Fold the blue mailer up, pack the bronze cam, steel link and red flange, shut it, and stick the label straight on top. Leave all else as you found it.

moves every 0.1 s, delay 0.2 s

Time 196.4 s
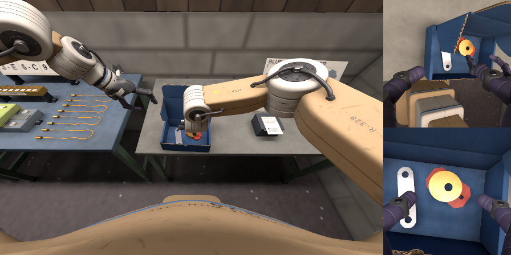C555 R502625337498586551600500504072t500456646i500544646e552541303 L458585339539588527589456514056t500540646i500467647e387522289 E500554

R515495484488518513500t500512500i500488500 L526467507487480488500t500488500i500505500
R518494488484523517500t500512500i500488500 L526479507490483489500t500497499i500506498
R520495492483525518500t500512500i500488500 L529491508491484490500t500488496i500522492
R521495493483525519500t500503499i500496499 L534499509489483490500t500496499i500506498
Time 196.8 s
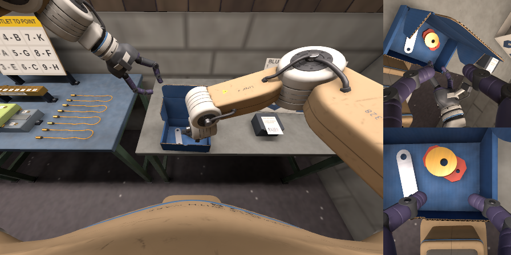C555 R506622327495591542599511488046t500469646i500532647e557536305 L469566343549585522567448552031t500525646i500478647e395514293 E500554

R522494493483525520500t500512496i500481494 L543505512487480488500t500487496i500514494
R524494493483525520500t500503499i500495499 L551509514486476486500t500503502i500490504
R524495493482525519500t500514496i500481493 L554510515485475485500
R523496493482526519500t500497502i500504503 L551510514485476485500
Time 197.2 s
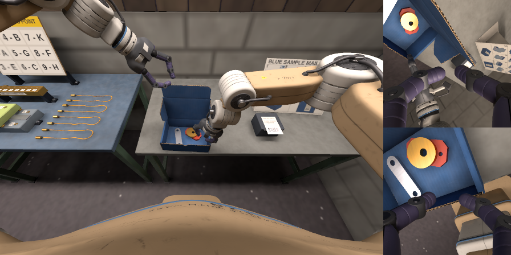C555 R514620324481595523581529448023t500480645i500519645e579539305 L484565348556580522542450576008t500516644i500491642e404517298 E500554

R522496494483525519500t500505499i500492498 L531506507492485491500t500502501
R522497495484524519500t500493503i500509504 L510501501498495496500
R522498495483525519500
R522499495483525519500i500508503
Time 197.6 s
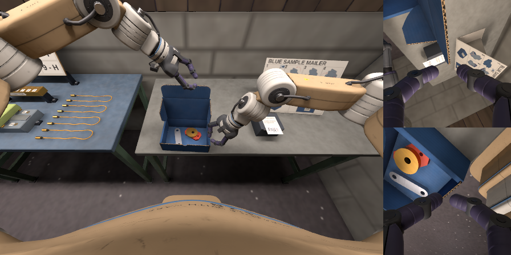C555 R523619321460591510545529416008t500486644i500511644e601546298 L503570354562574525507463593021t500520646i500482646e416525303 E500554

R523500497483525518500
R525501498482526518500
R525502499482526517500
R524503499482526516500
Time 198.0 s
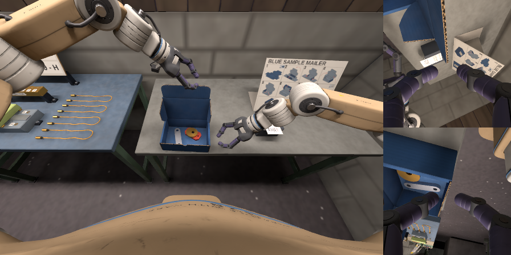C555 R533619320440579508504513401019t500482646i500517646e620553284 L504569354563573526506463593022t500520646i500481646e416525303 E500554

R524504500482527516500
R524504501483526516500 L498499498
R523504501483525516500
R525505500483526517500
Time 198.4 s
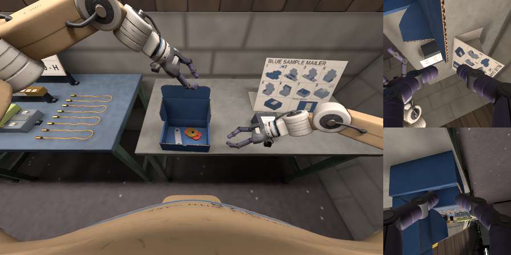C555 R543620320426566515464481408019t500482646i500517647e630557269 L504570354563573526506463593022t500520646i500481646e416525304 E500554

R529506501485526519500
R535507501488526521500
R539508501491526523500
R540508502492526523500e503507480
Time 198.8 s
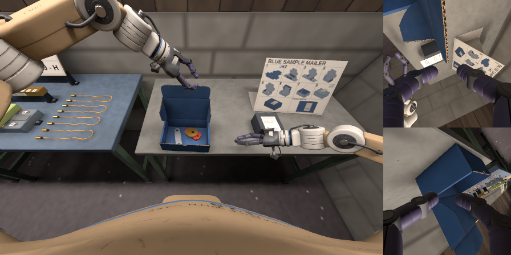C555 R555622321420551531443449436019t500482646i500517647e636558256 L504570354563573526506463593022t500520646i500481646e416525304 E500554

R540508502491526523500
R538507502492526523500
R537508501492526523500
R537508501492526523500
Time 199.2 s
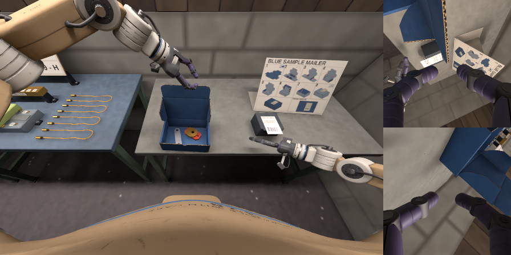C555 R573625324423531555446422468019t500482646i500517647e638560246 L503569354563573526506463593022t500520646i500481646e416525304 E500554

R537508502492527523500
R537508502491527523500
R538508502491527524500
R536507503492526522500
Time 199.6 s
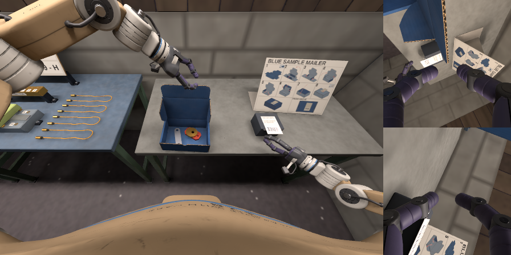C555 R590629325441517579469405497019t500482646i500517647e635568239 L503569354563573526506463593022t500520646i500481646e416525304 E500554

R521504502495517514500
R505500500
R499499500
hold
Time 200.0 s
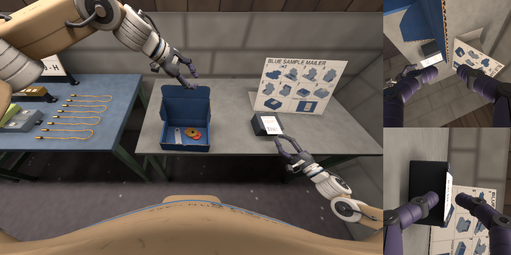C555 R605631327464513593499401513019t500482646i500517647e632574234 L503569354563573526506463593022t500520646i500481646e416525304 E500554

hold
hold
hold
R497498500 L498499498
R496498500
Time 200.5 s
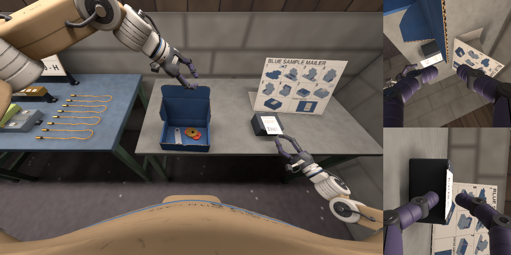C555 R605632327466513593500401513019t500482646i500517647e632574234 L503569354563573526506463593022t500520646i500481646e416525304 E500554

L498498499
hold
hold
L499509503
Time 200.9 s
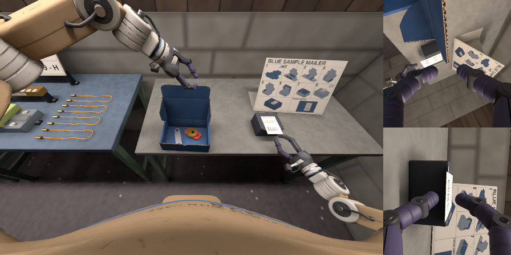C555 R604632327466513593500401514019t500482646i500517647e632574234 L503569354563573526506463593022t500520646i500481646e416525304 E500554

L499519507500499500500
L499522507
L499521505t500496500i500504500
L499513502
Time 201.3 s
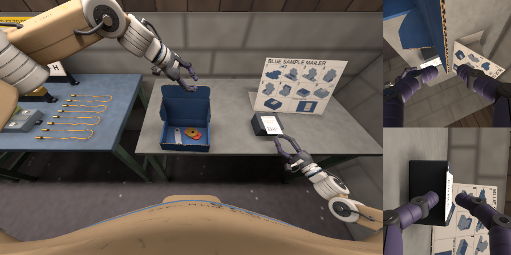C555 R604632327466513593500401514019t500482646i500517647e632574234 L503575357563573526505463593022t500520646i500481646e416528304 E500554

Lt500496500i500504500
Lt500496500i500504500
Lt500496500i500504500
Lt500496500i500504500
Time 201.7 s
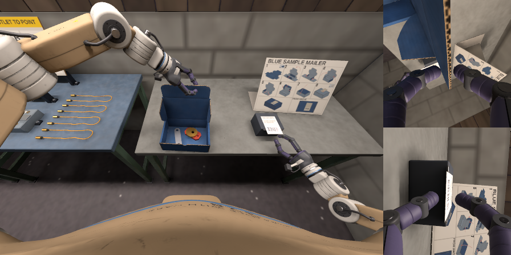C555 R604632327466513593500401513019t500482646i500517647e632574234 L503580358563573526505463593014t500515646i500485646e417531305 E500554

Lt500496500i500504500
Lt500496500i500504500
Lt500496500i500505500
Lt500496500i500500501
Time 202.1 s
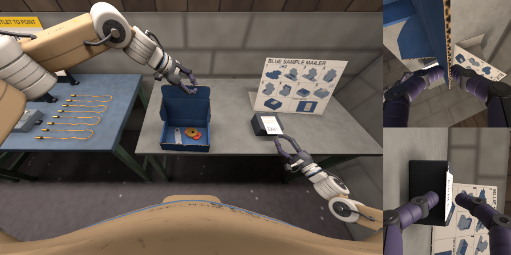C555 R604632327466513593500401514019t500482646i500517647e632574234 L503580358563573526505463593004t500510646i500490646e417531305 E500554

Lt500490495i500516492
Lt500480488i500531480
Lt500472481i500542468
Lt500473482i500540470
L498499497502500500500i500540470
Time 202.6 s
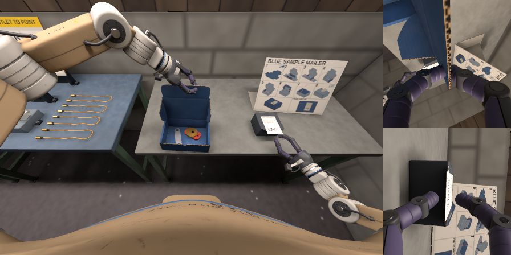C555 R604632327466513593500401514019t500482646i500517647e632574234 L503580358563573526505463593000t500506645i500492646e417531305 E500554

L498501487512500500500
L497503476523500499500
R499498499 L497506474526500498500
L498508479526500498500
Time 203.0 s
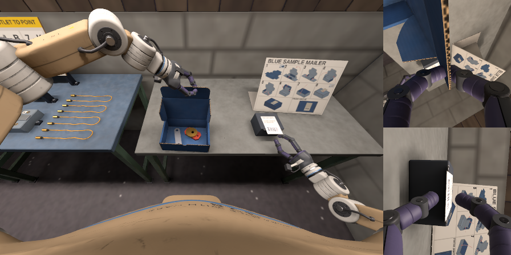C555 R604632327466513593500401513019t500482646i500517647e632574234 L503580354563570534505452588000t500506645i500492646e413533304 E500554

L499512482528501498500e478531489
L499515483529501498500
L499517485526500498500
L499519487523499499500
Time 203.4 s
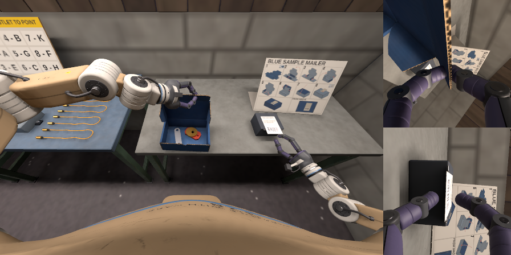C555 R605632327466513593500401513019t500482646i500517647e632574234 L503583347565549558504422562000t500507645i500493645e402544300 E500554

L499518492518499499500
L499516497516499499500i500538472
L499518501519500499500
L499522505523500498500
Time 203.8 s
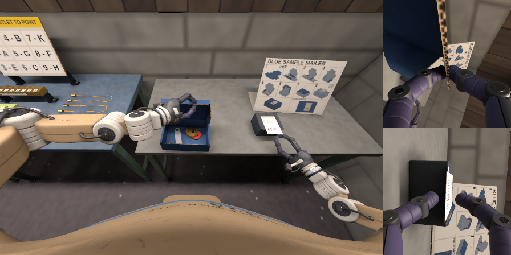C555 R605632328466513593500401514019t500482646i500517647e632574234 L503589343566528570502407536000t500506645i500494645e398562293 E500554

L499526511527499498500
L499528515527498498500
L499527517522499499500
L499524516516499499500
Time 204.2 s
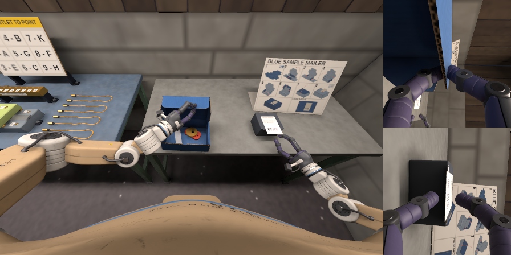C555 R605632328466513593500401514019t500482646i500517647e632574234 L503597347566502575500400502000t500506644i500493646e403578286 E500554

L499515509508499500500i500540470
L498505501501500500500
L498491490490500501500
L497481481480499501500t500475484i500541468
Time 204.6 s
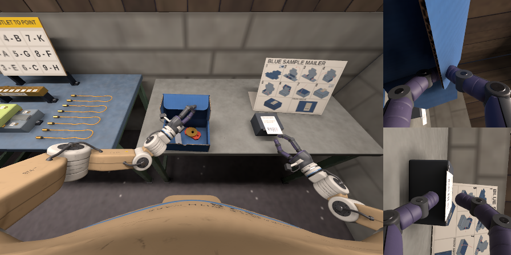C555 R604632328466513593500401514019t500482646i500517647e632574234 L503604353566486574499402482000t500505644i500492646e413587283 E500554

L497476480476500501500e472472512
L498475485476501501500e477467515
L499476489476501502500e481464517
L499479492479501502500t500481489i500533478e486463517
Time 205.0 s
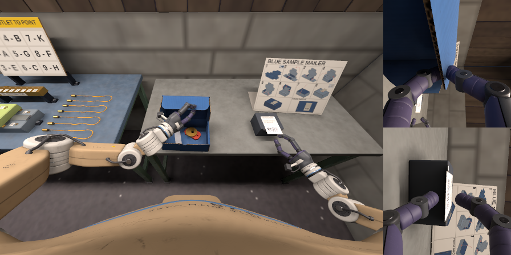C555 R604632327466513593500401513019t500482646i500517647e632574234 L503597346566508575500400510000t500505644i500493646e404580285 E500554

L498485495487500501500t500493497i500512495
L498493498495500500500t500501500i500499500
Lt500503499i500497500
L499499498t500504499i500495500
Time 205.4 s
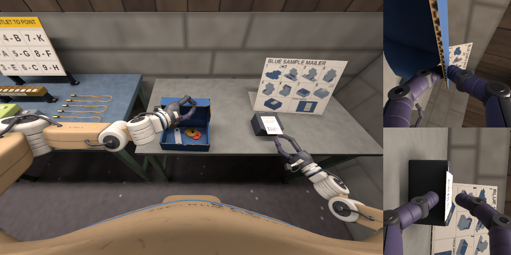C555 R605632327466513593500401513019t500482646i500517647e632574234 L503591344565527571502406534000t500506645i500492646e398566291 E500554

hold
hold
Li500499500
L499498498t500507501i500493500
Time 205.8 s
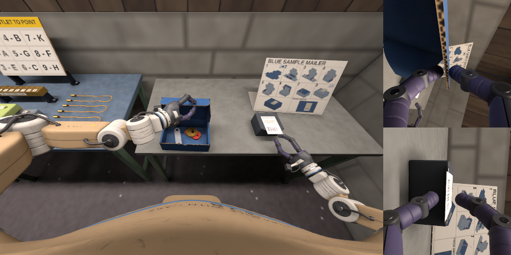C555 R605632327466513593500401514019t500482646i500517647e632574234 L503591344565527571502406534007t500511644i500488647e398566291 E500554

L498494490497500500500t500520502i500481500
L498490483494500500500t500521502i500480500
L498490486494500500500t500515501
L498492493495500501500t500507500
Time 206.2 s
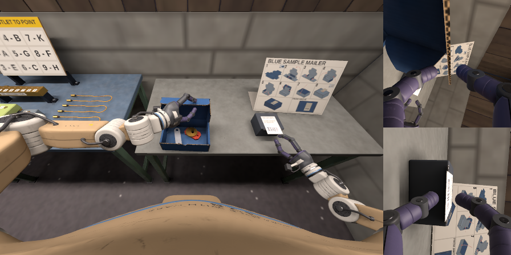C555 R605632327466513593500401513019t500482646i500517647e632574234 L502589341565529570502407537031t500524645i500476647e398565291 E500554

L498492498494500501500t500503500
L498491500491501500500
L496487505485501501500
L493483510478500502500
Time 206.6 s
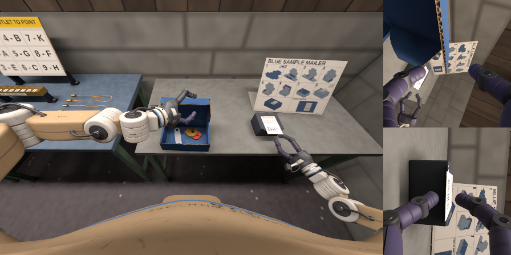C555 R605632327466513593500401514019t500482646i500517647e632574234 L502586339565535567502411545052t500534646i500466647e396559293 E500554

L491481513474500502500
L490480515472500503500
L491485513475499503500
L493491511479499502500
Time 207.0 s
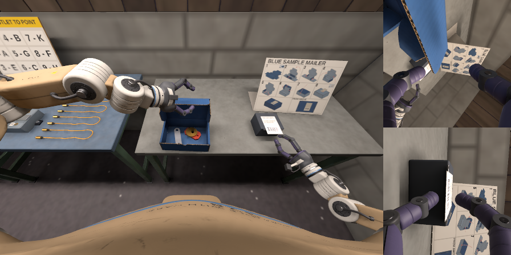C555 R605632327466513593500401513019t500482646i500517647e632574234 L500580343565555552504429571052t500535646i500466647e398542298 E500554

L493496511481500501500
L492500513481501501500
L490505517477501502500
L489510519473500502500e540479509
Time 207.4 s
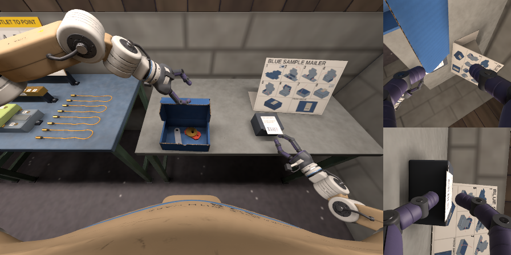C555 R605632327466513593500401513019t500482646i500517647e632574234 L497577348564570532504455589052t500535646i500466647e403532301 E500554

L491510517476500502500e547478508
L491507515480499501500e553486506
L492507512482499501500e563494504
L493502510488499501500e555500500
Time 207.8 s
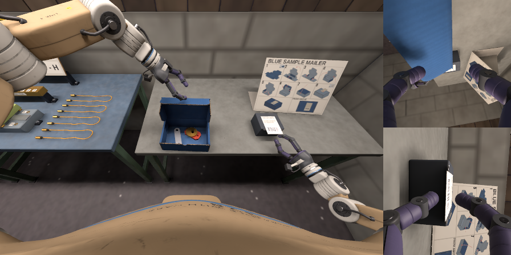C555 R605632327466513593500401514019t500482646i500517647e632574234 L493582355562579504506491599052t500535646i500466647e418525304 E500554

L496496505e530503500
L498498499500500500500e508503500
hold
hold
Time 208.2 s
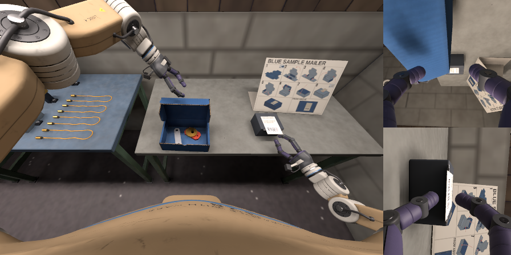C555 R604632327466513593500401514019t500482646i500517647e632574234 L491583359561579493505505600052t500535646i500466647e437523304 E500554

hold
hold
hold
L499499496
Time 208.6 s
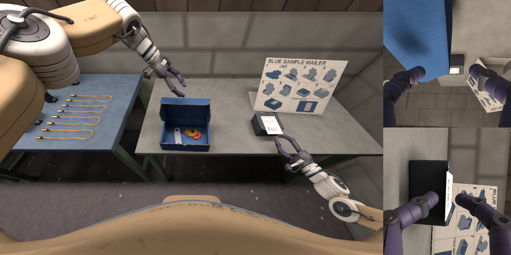C555 R604632327466513593500401514019t500482646i500517647e632574234 L491583359561579493506505600052t500535646i500466647e437523304 E500554

hold
hold
hold
L497510492500499500500
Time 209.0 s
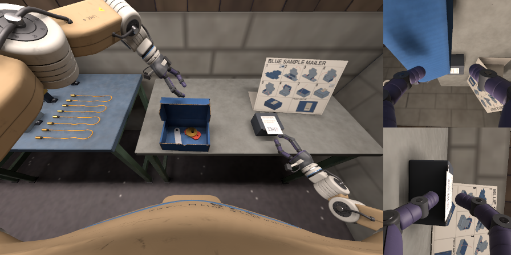C555 R604632327466513593500401513019t500482646i500517647e632574234 L491583359561579493506505600052t500535646i500466647e436523305 E500554

L495519486500498500500
L495520481
L496518478501500500500
L497518476502500500500
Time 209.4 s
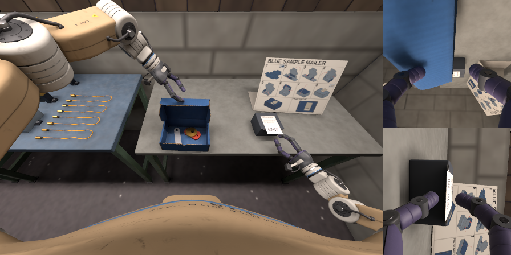C555 R604632327466513593500401513019t500482646i500517647e632574234 L490589355561579494504505600052t500535646i500466647e430526305 E500554

L498519475503500499500
L498519476503500499500i500499500
L498519477503500500500
L498520477503500500500
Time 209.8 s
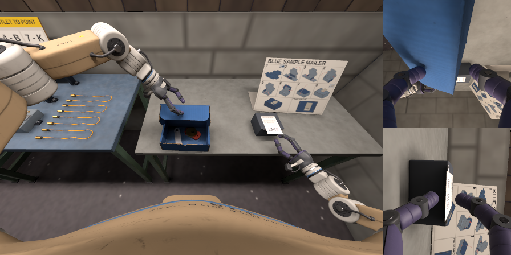C555 R604632327466513593500401513019t500482646i500517647e632574234 L490597346561579497503502600052t500535646i500466646e415534304 E500554

L498520478503501499500
L498520484
L499520492499500500500i500502500
L499520496502500500500t500494499i500510498
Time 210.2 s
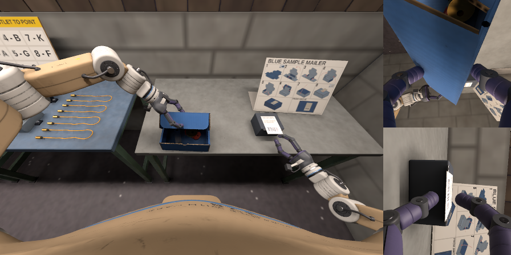C555 R605632327466513593500401513019t500482646i500517647e632574234 L489606337562579500504497600056t500536646i500464647e406542301 E500554

L499521497506500500500i500512498
L499520497509500500500
L498518496510500500500
L498518494513500500500i500508499
